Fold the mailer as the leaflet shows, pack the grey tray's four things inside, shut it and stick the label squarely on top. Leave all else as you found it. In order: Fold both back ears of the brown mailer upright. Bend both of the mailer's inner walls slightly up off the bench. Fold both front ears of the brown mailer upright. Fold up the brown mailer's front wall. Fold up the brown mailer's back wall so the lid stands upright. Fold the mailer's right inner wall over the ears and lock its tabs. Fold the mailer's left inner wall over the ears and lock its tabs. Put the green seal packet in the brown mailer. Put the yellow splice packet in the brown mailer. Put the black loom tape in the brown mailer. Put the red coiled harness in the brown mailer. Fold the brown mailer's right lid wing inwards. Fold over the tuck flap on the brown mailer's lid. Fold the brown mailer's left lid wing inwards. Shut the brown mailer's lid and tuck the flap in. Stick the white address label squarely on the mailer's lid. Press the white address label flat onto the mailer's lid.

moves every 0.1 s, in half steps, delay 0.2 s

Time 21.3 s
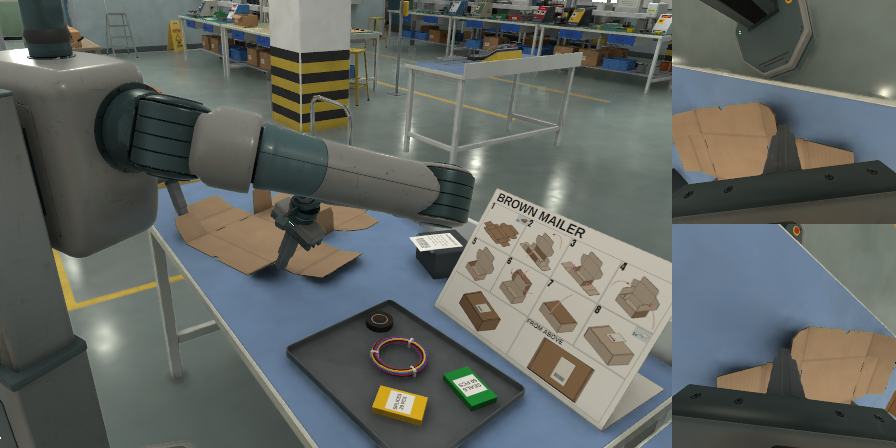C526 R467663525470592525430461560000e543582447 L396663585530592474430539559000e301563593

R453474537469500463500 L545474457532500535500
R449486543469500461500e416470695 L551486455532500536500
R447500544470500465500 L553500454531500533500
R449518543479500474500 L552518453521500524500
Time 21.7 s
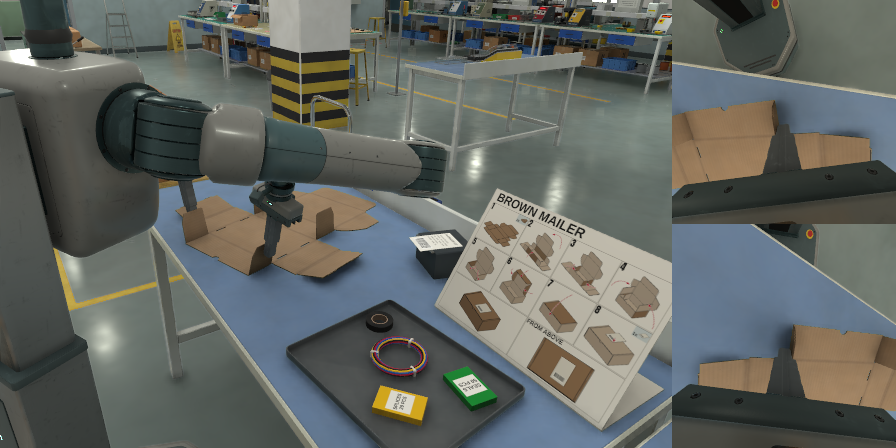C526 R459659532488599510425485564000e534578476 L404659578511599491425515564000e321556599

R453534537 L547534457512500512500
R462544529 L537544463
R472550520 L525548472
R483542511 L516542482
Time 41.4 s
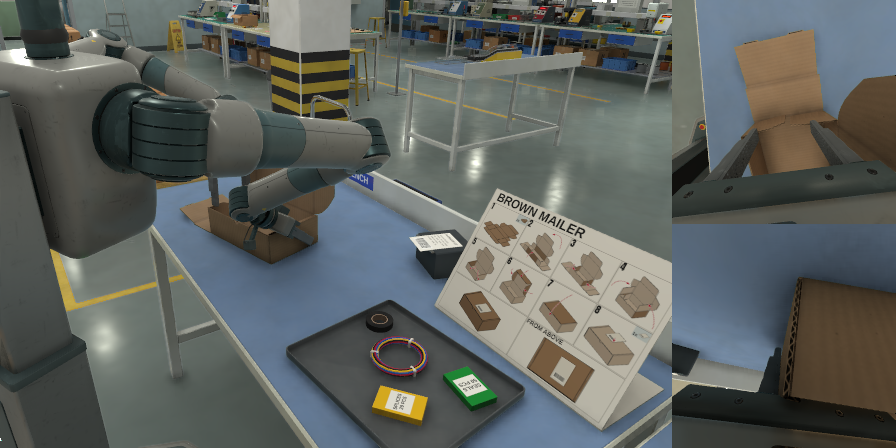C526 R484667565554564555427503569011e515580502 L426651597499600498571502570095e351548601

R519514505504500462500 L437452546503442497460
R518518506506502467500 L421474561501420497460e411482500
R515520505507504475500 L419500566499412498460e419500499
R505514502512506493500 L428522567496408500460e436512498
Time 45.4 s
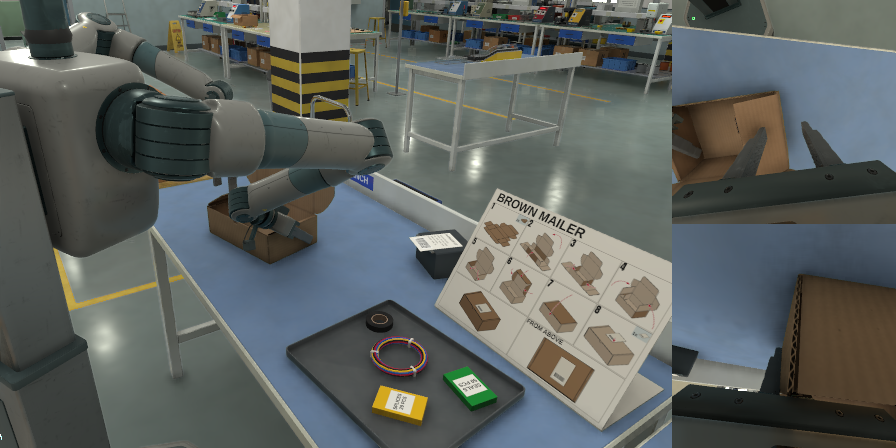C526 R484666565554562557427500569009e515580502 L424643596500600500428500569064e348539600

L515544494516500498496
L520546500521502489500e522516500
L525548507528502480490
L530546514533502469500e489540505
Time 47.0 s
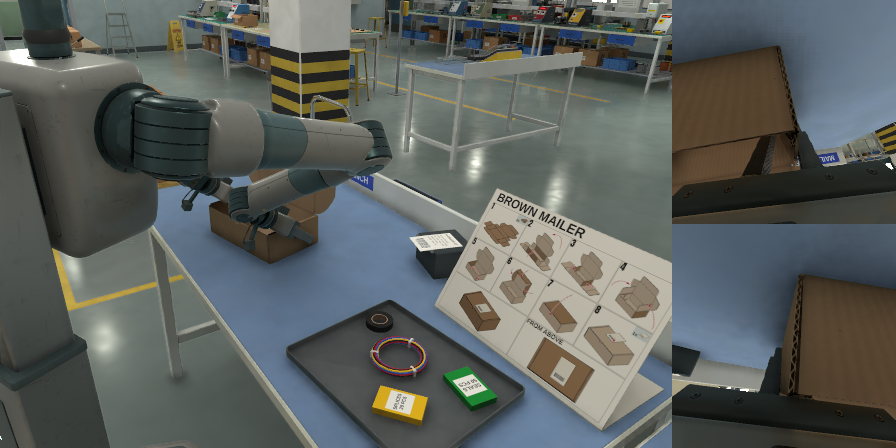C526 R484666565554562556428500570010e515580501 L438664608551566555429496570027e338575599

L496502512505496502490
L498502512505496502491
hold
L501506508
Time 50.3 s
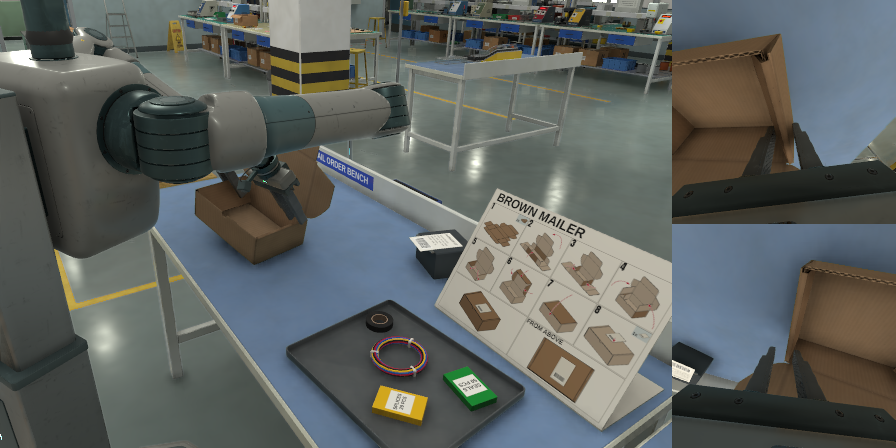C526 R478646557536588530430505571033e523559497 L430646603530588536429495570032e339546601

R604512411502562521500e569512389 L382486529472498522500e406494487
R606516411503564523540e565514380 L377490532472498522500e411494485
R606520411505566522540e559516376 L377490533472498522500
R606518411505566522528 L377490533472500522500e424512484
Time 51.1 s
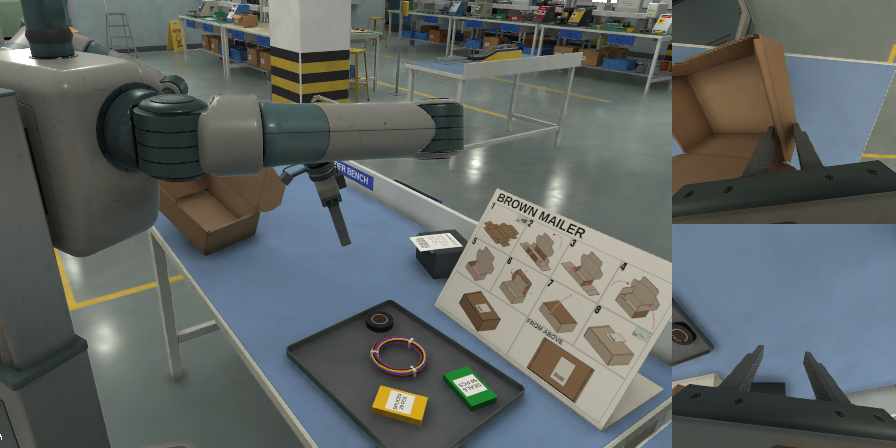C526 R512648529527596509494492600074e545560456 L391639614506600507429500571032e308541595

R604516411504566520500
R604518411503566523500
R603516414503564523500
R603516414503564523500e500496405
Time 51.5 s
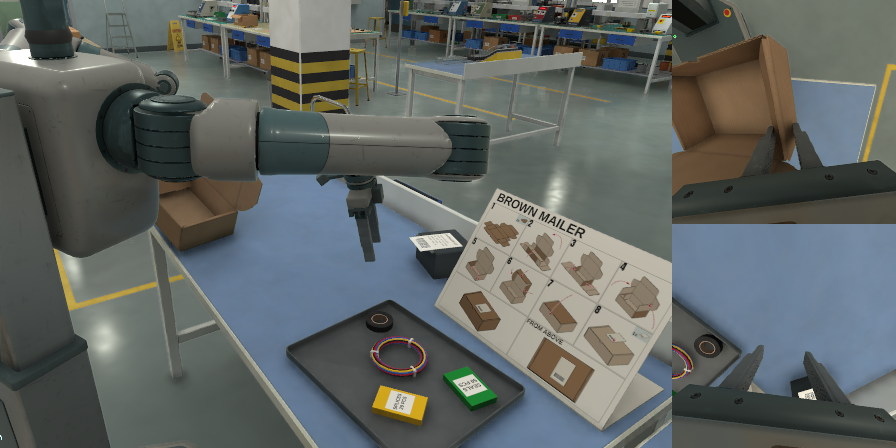C526 R527650517519598503528492596074e548562439 L383639616501600499429501571032e305542594

R602516417504564520500
R599514420503562518500
R572510440504546514500
hold
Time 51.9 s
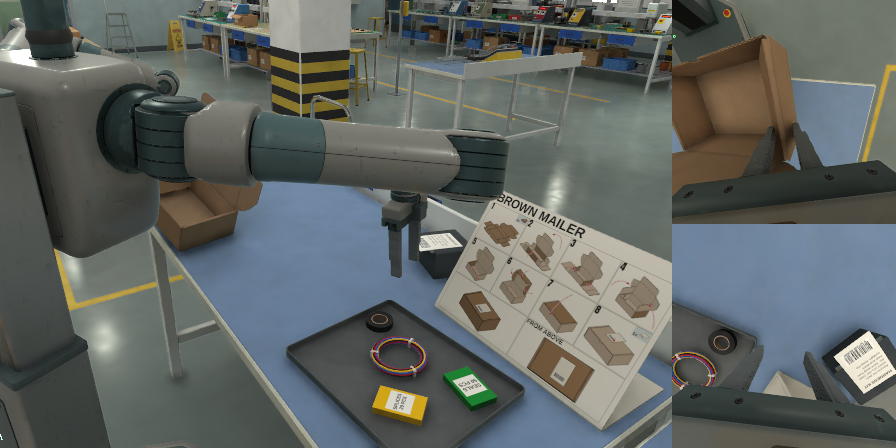C526 R545653503506600500562497578074e548562421 L383639616501600500429501571032e306542594

R512500488
L497500499
hold
hold
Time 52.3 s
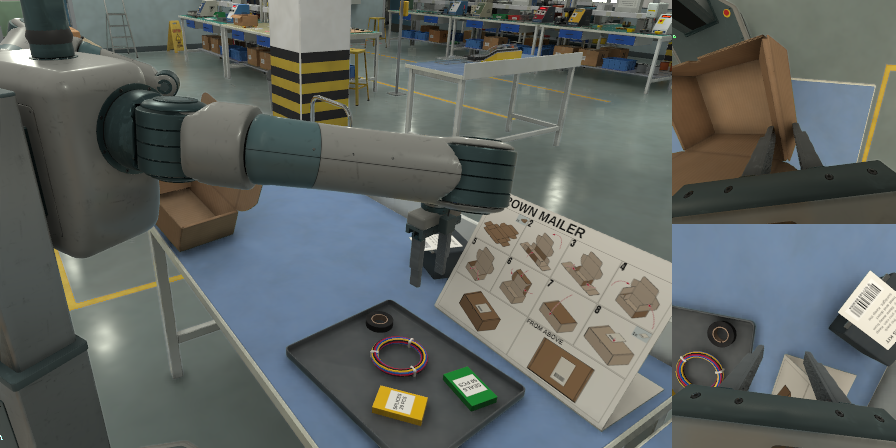C526 R554655495499600501577500564074e547562413 L383639616501600500429501571032e306542594

hold
hold
R497498499
R496498500
hold
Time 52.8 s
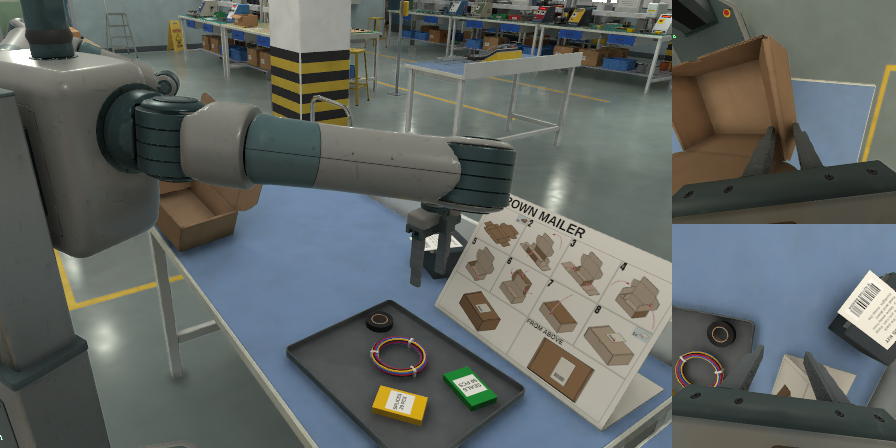C526 R554655495500600501577500564074e547562413 L383639616501600500429501571032e306542594

hold
hold
hold
B499507493
B499521480
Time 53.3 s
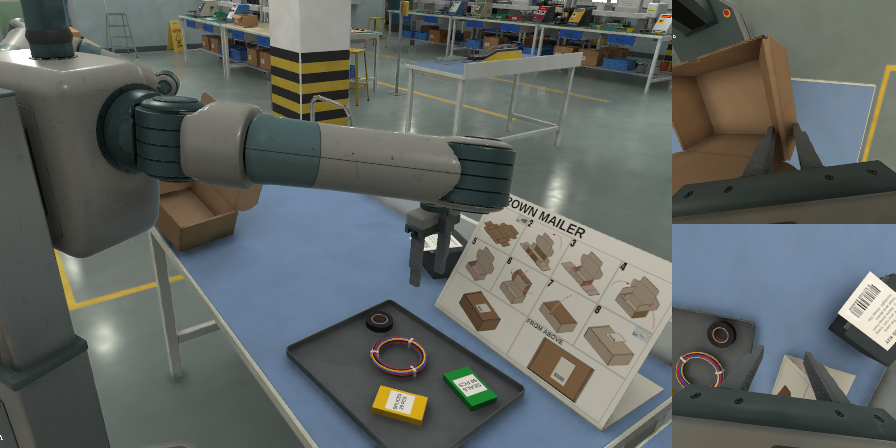C526 R554655495500600501577500564074e547562413 L383639616501600500429501571032e306542594

B498537464
B498550452
B497557446
B497558445
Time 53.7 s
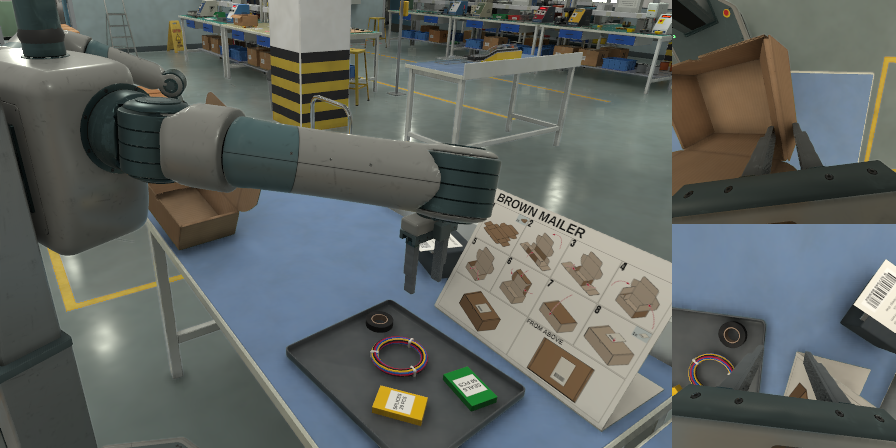C526 R549655487499600501581500558074e539562408 L387639621500600500435500576032e307542602

B497554448
B498544456
B499530469
B500514485
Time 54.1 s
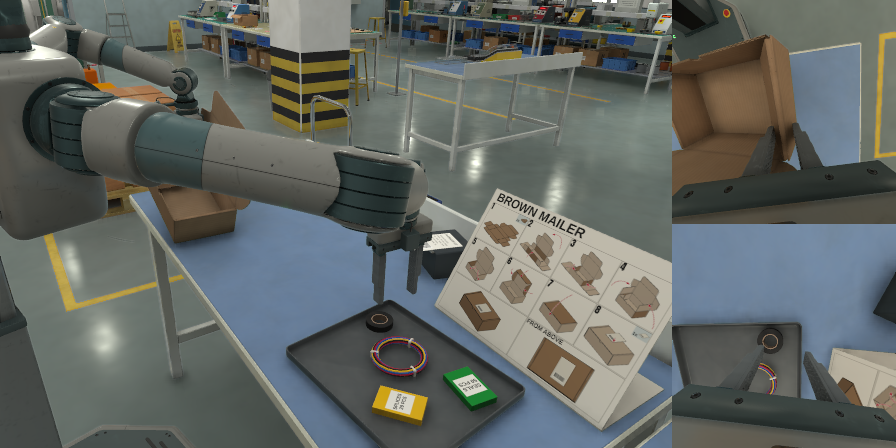C526 R530654473500600500590500544074e505562395 L394639632501600499448501586032e314542629

hold
hold
hold
hold
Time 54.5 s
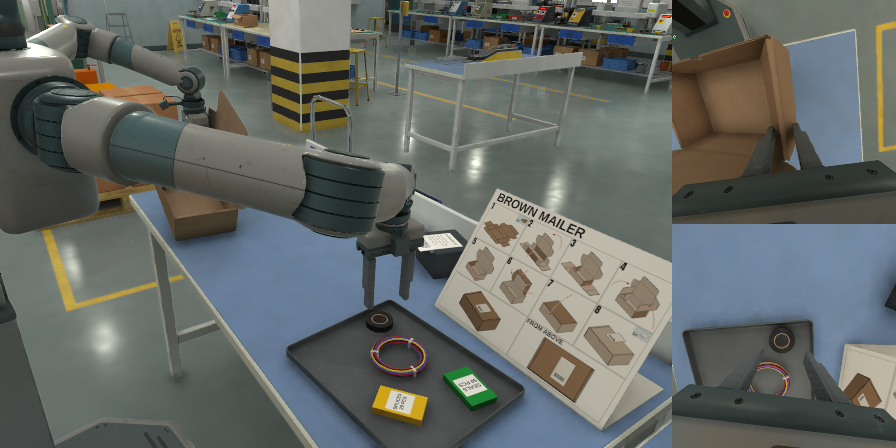C526 R529655471500600501591500541074e500562394 L396639633500600499451501587032e316542633

hold
hold
hold
hold
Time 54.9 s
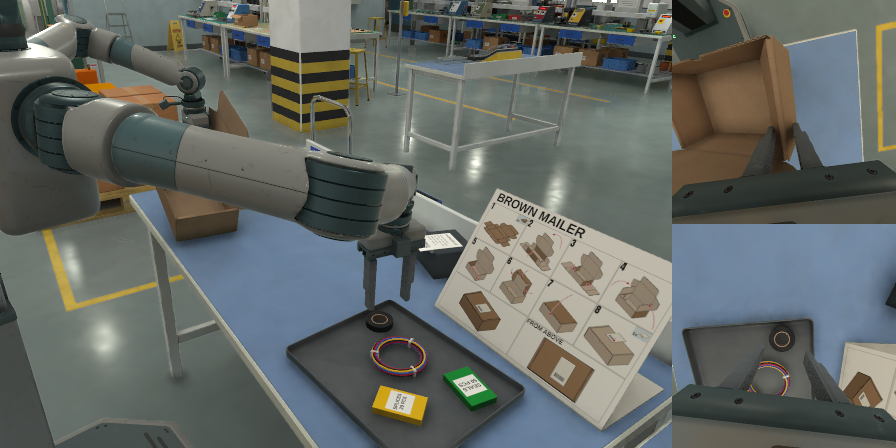C526 R529655471500600501591500541074e501562394 L396639633500600500451501587032e316542632

hold
R525498461
R553498424
R574498391
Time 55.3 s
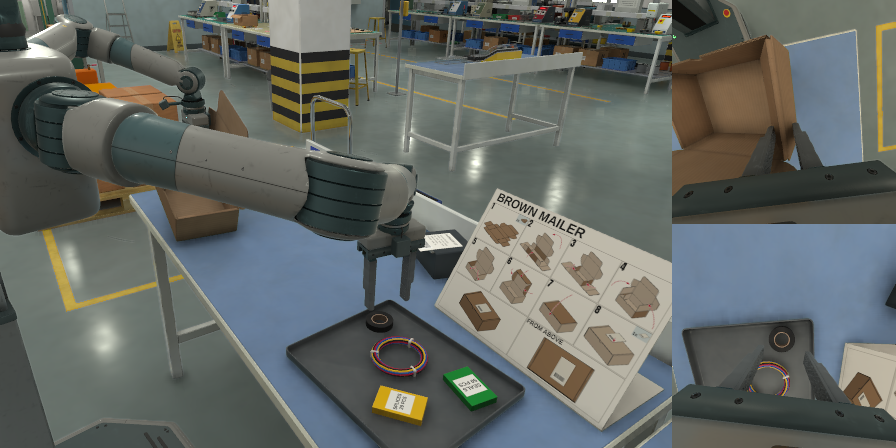C526 R529655471500600501591500541074e501562394 L396639633500600500451501587032e316542632

R581498382
R583498381500502500500
R582498384
R582500384
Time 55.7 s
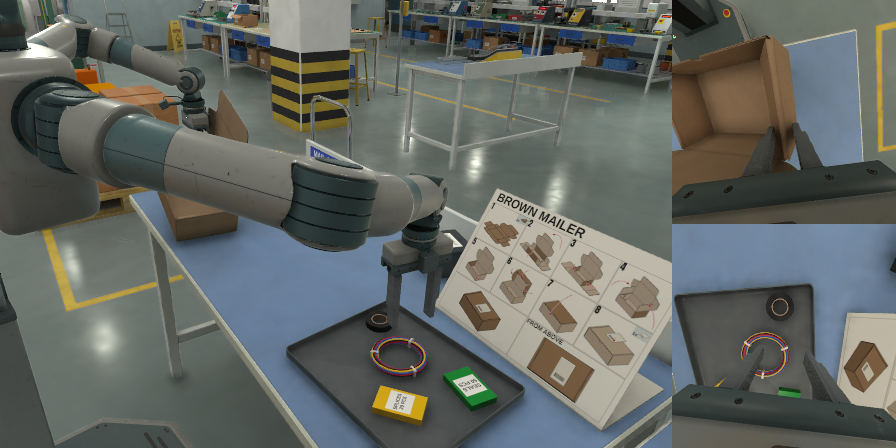C526 R541655454500600501591500541074e497562386 L396639633500600500451501587032e316542632

R581500382
R581498382e494496492
R575498389
R553496419499502498500
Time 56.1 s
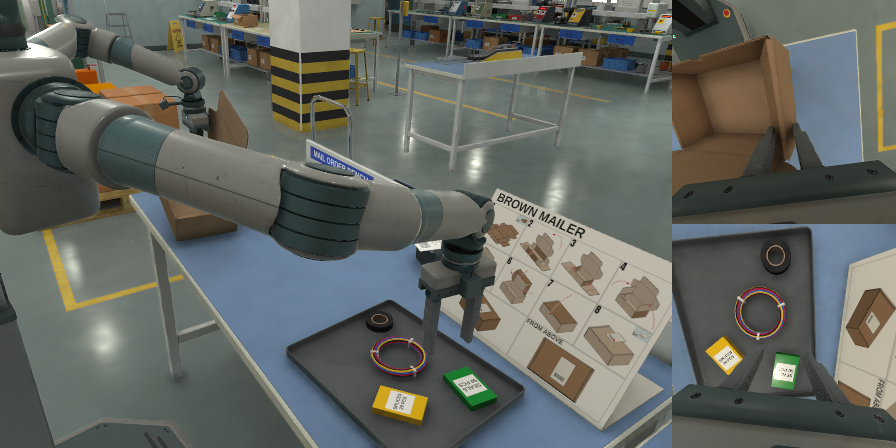C526 R555655435499600501591501541074e494562381 L396639633500600500451501587032e316542632

R528496458
hold
hold
R497498499499500498500
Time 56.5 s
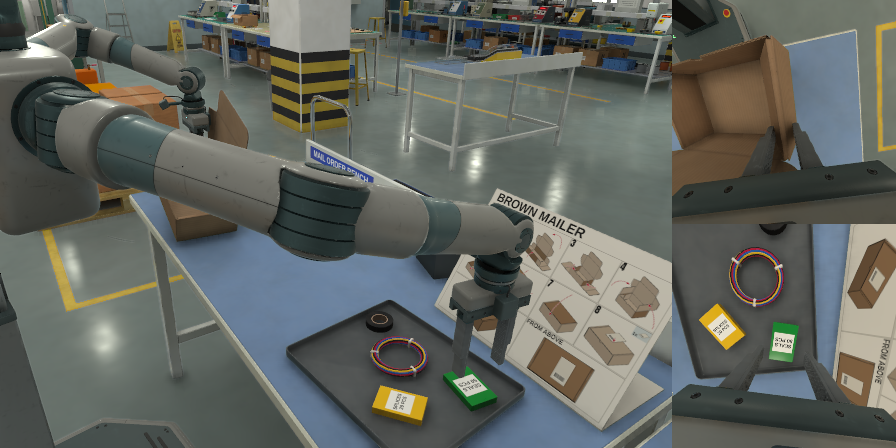C526 R564655422499600501592500540074e494561381 L396639633500600500451501587032e316541632

hold
R497498499
L494504502497500499500
L492514508494500496500
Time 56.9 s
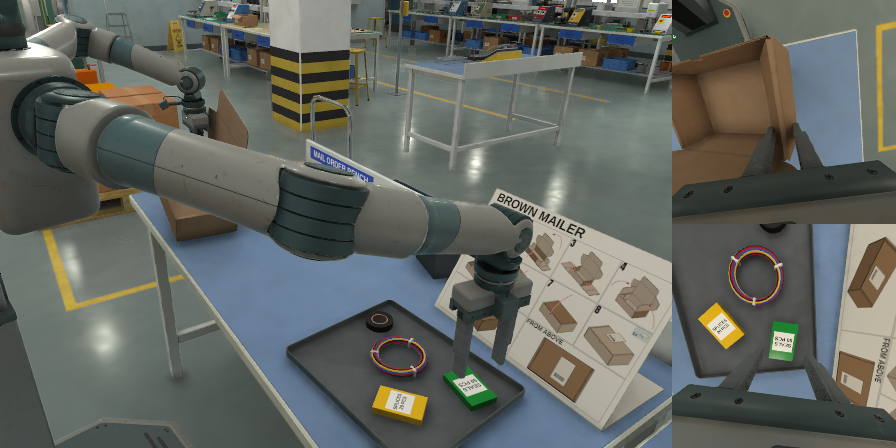C526 R564655422500600501592500540074e494561380 L396639633500600500451501587032e316542632

L488530514487500490500
L482548518479500485500
L479562522475498482500
L479570524473498481500
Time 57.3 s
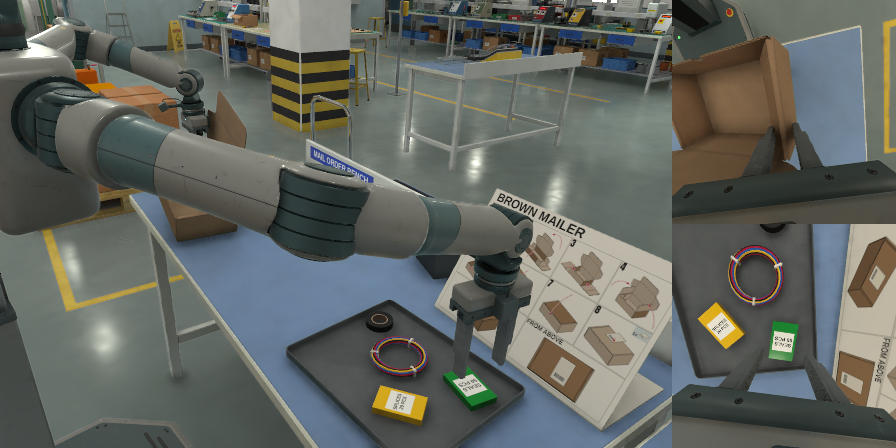C526 R564655422500600501592500540074e494561380 L395642634503600495451506587032e314543632

L482568520474498480500
L485560517478500483500
L489546511481500486500
L492532508487500490500
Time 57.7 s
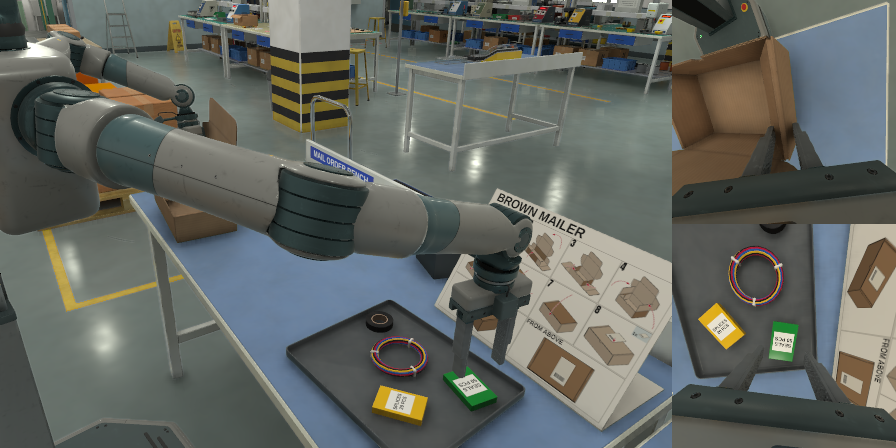C526 R564655422500600501592500540074e494561380 L392655638515596478452527584032e307555632

L497522503502498490503
Re502502504 L501516502524494484500e467494494
L504514498540492477503
L506512498547492472500
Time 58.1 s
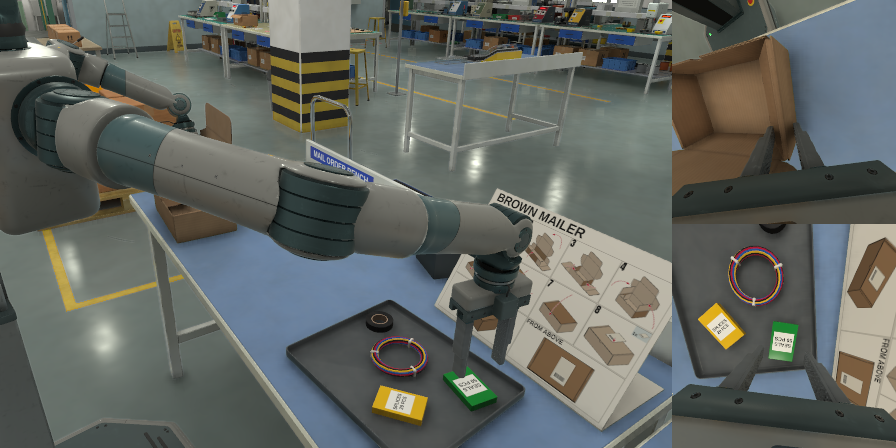C526 R564655422500600501592500540074e494561380 L392659639521595475453532582036e305558632

L506512498547492472500
L506512498544494471500
L506514498542494470500e447540483
L504512500541496468500e443558478
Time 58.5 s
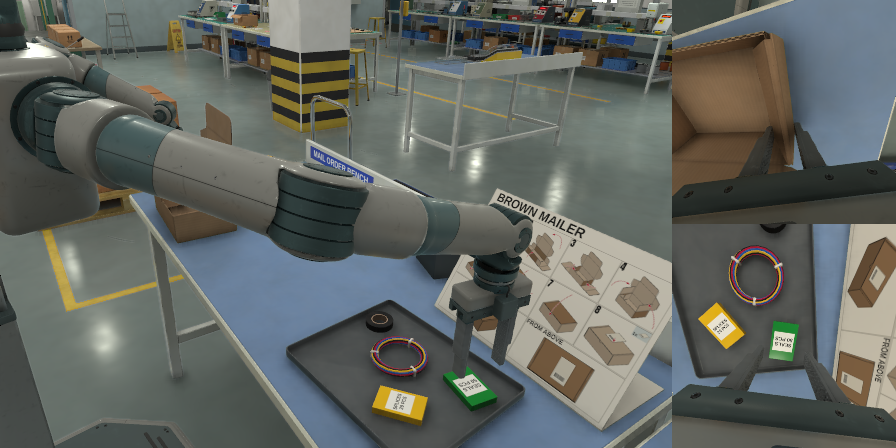C526 R564655422500600501592500540074e494561380 L392662639535594501453516586038e296557630

L505508502541496468500e444568475
L503506507541498468496e449562476
L502506510538498467500
L501504513535500464500
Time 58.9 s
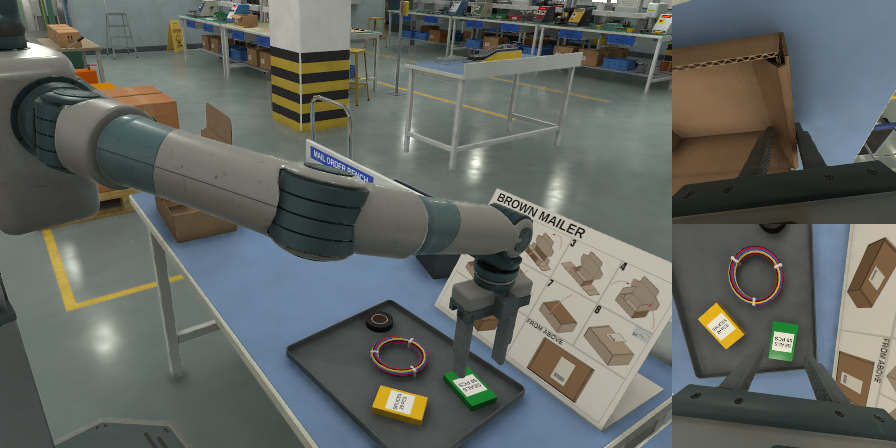C526 R564655422500600501592500540074e494561381 L394664639550583524452504588038e287565627

L499502513527502467488
L495500515
L495498513509500490478
hold
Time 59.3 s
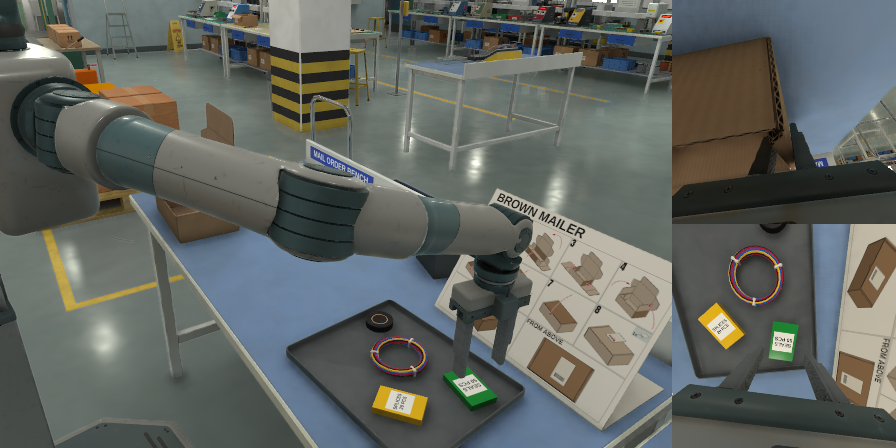C526 R564655422500600501592500540074e494562381 L394665641564567538452497588023e280573622

L497498503504500498500
hold
hold
hold
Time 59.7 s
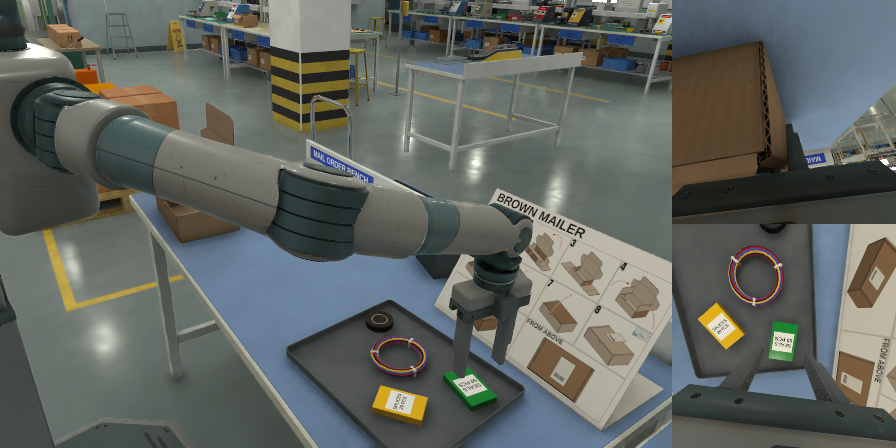C526 R564655422500600501592500540074e494562381 L393665642566564539452497588009e278574621

hold
hold
hold
L513498490500498500500
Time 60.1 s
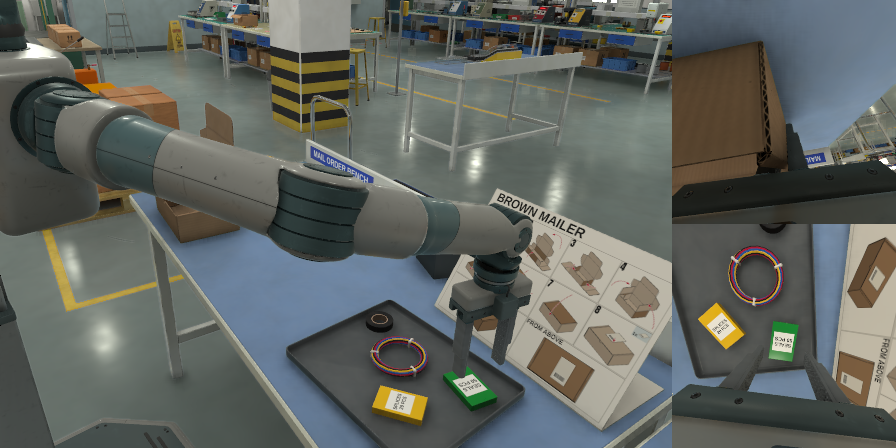C526 R564655422500600501592500540074e494562381 L393665642566564539452497588009e278574621

L531498476499496498500
L553498456498494496500
L570498445498490496500
L583498433499488498500e593550520
L591498428499488498500e608552520
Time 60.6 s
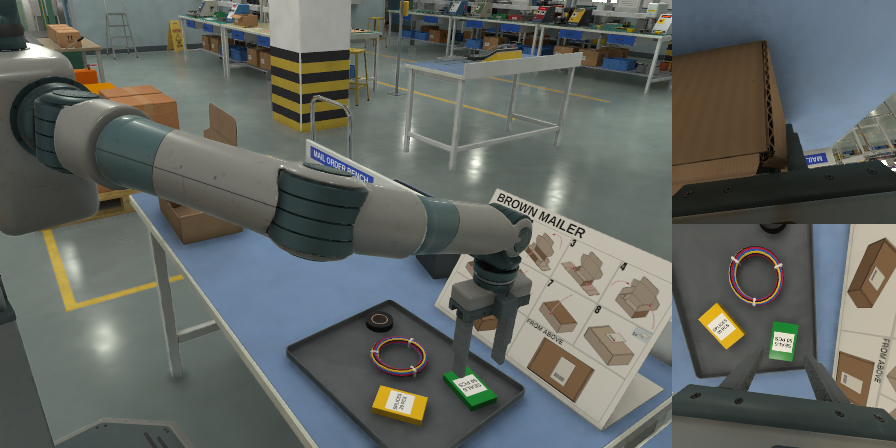C526 R564655422500600501592500540074e494562381 L397665639566565539451498587009e281577623

L595496426499488498500
L594496424499488498500
L593496422500488500500
L593496422500488500500e631560493
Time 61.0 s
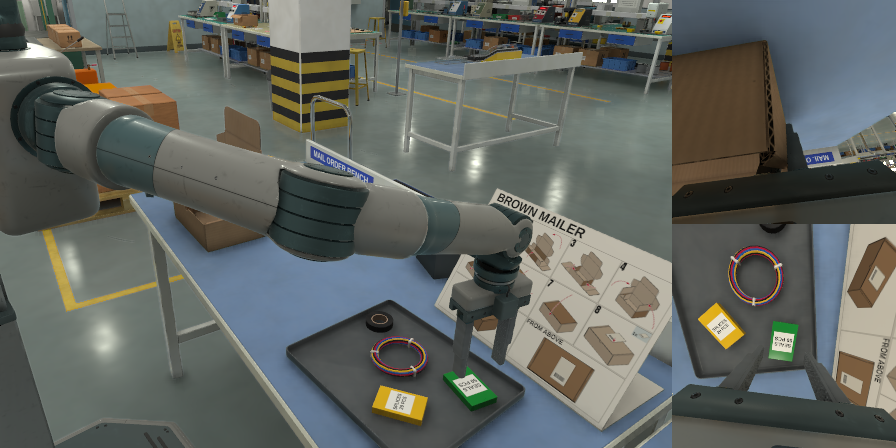C526 R564655422500600501592500540074e494562381 L414665627563564544444499583009e303588626

L595496422499488498500e637556486
L594496424499488498500e638552477
L590498426502488499500e635550470
L584496431503490501500e626544465
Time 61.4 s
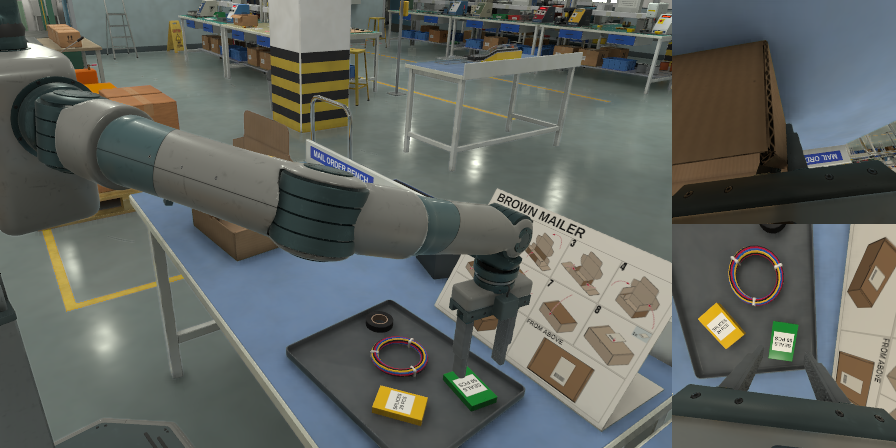C526 R564655422500600501592500540074e494562380 L431665614559564548438499578009e325598624

L569496441503492503500e609536466
L551498455503492503500e587526470
L531504474
L514512488504498500500
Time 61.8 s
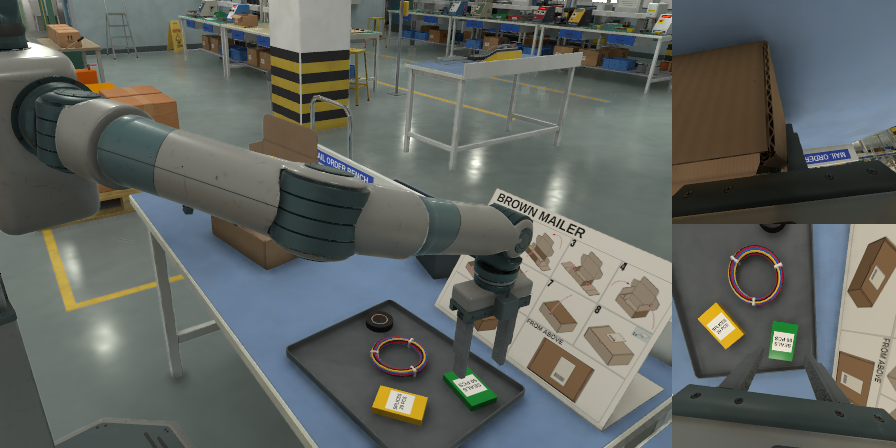C526 R564655422500600501592500540074e494561380 L445664603556565552433498574009e344604619

L504518498506500500500
L501520502508500499500
L502524504511500495500
L502530506512500493506
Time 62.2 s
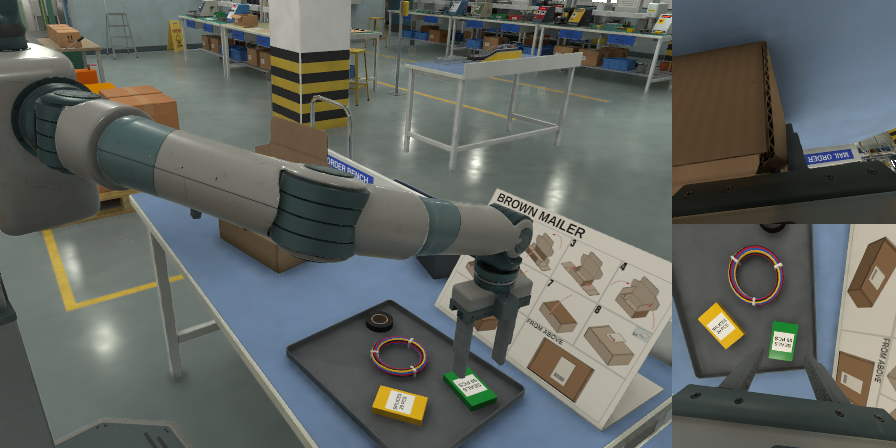C526 R564655422500600501592500540074e494561380 L448665600555564553432498573009e347605618

L502534506514500492500
L502536506514500492500
hold
hold
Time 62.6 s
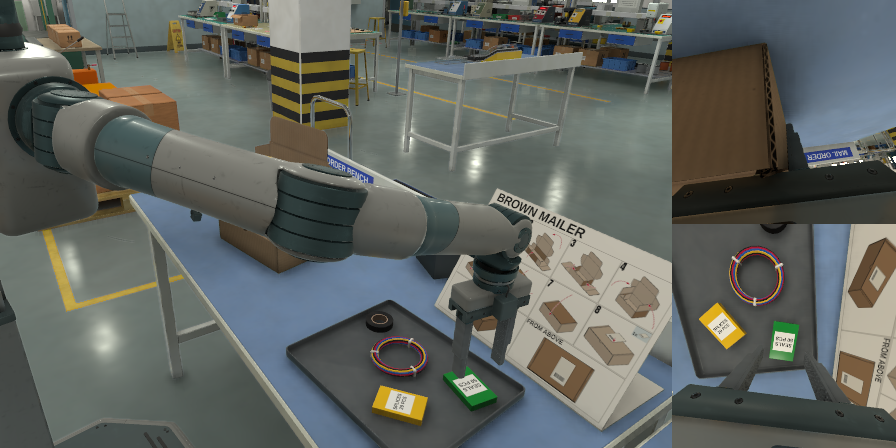C526 R564655422500600501592500540074e494562381 L448666600556562554432498573010e346607617

hold
hold
L503528507517502493500
L505526507521502493522
L506524508526502496500
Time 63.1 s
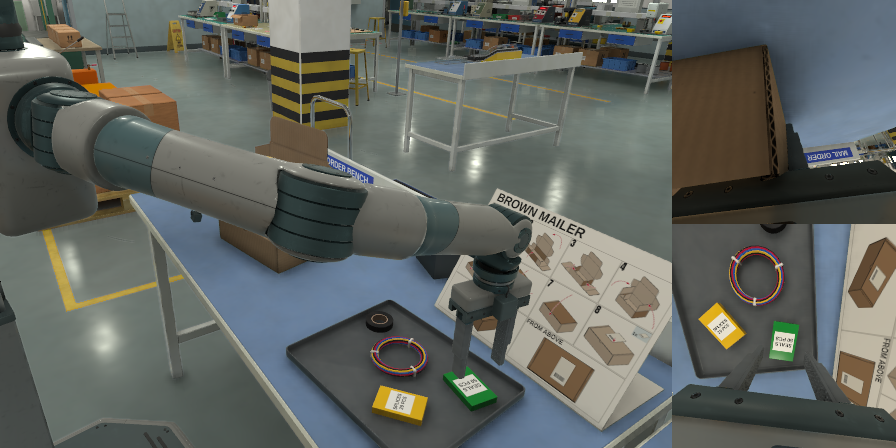C526 R564655422500600501592500540074e494562381 L448666600556562554432498573010e346607617

L504520509529502497500
L503518512533500497500
L502518514533498495500
L501520513528496495500
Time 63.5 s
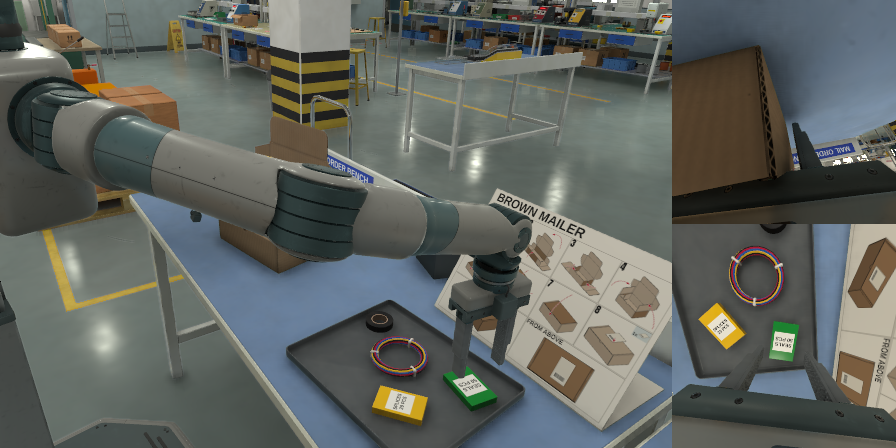C526 R564655422500600501592500540074e494562381 L448666601556561556435491575032e348607617

L500520511520494492500e517526478
L500514504509494490500e509518485
L497506497496492491508
L497496493488492492500
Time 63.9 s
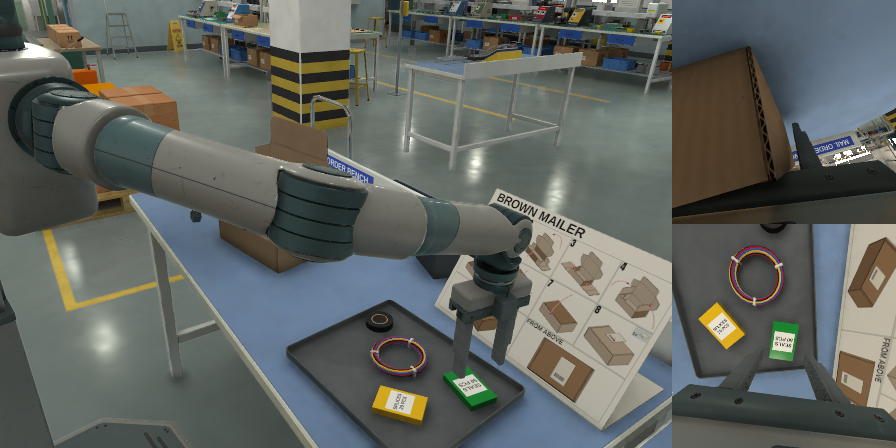C526 R564655422500600501592500540074e494562381 L448666601555560558435487575032e349606617

L495486489486492493500
L494482492491494495500
hold
hold
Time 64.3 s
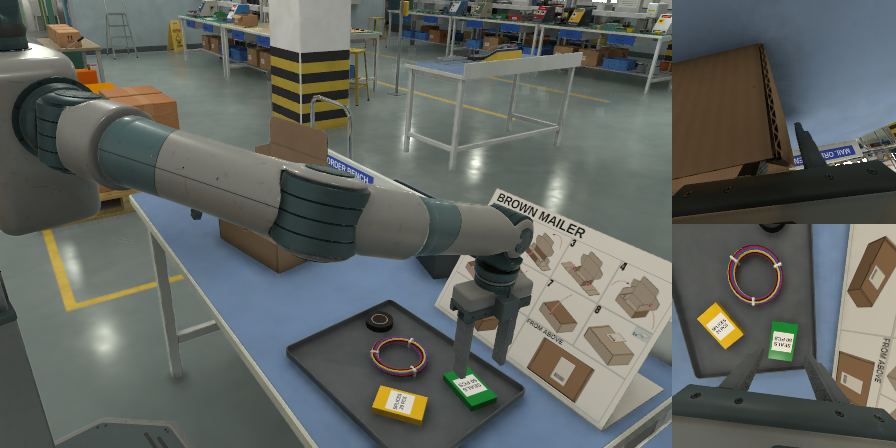C526 R565655422500600501592500540074e494562380 L448665600554564554433494574040e348606617

hold
hold
hold
hold
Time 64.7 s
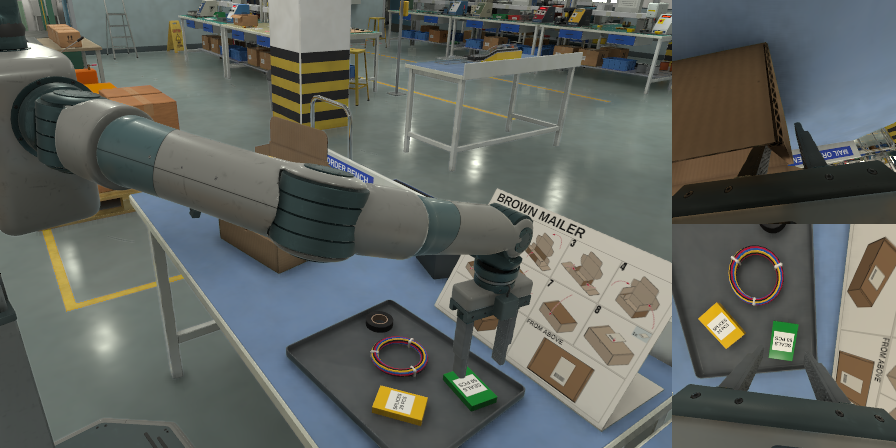C526 R564655422500600501592500540074e494561380 L448664599554564554432495573040e348606617

hold
L496500502
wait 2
R490532508 L486476486485498515500
R482564514500502500500 L470450469472498531500e524444522
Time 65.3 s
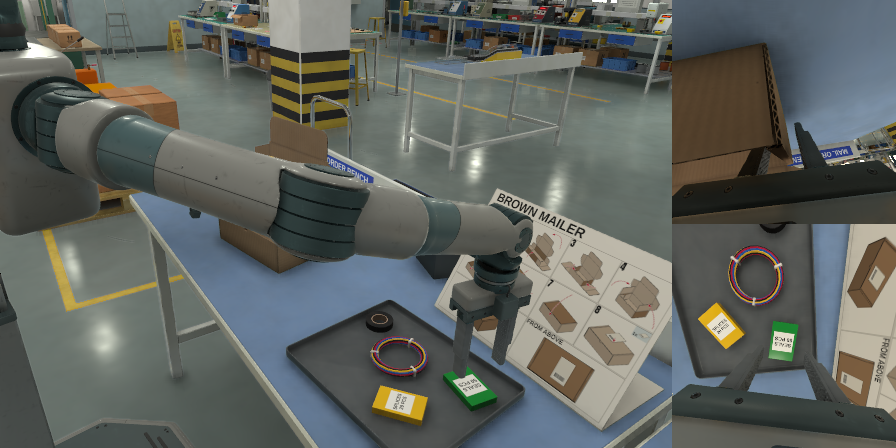C526 R564655422500600501592500540074e494561380 L447664599554564554432495573040e348606617

R482580514 L459424459459498543500e534420529
R488570507 L456418457458498545500e536416529
R494546502 L465420469469498535500
R498526501499500498500 L476426484481500521500
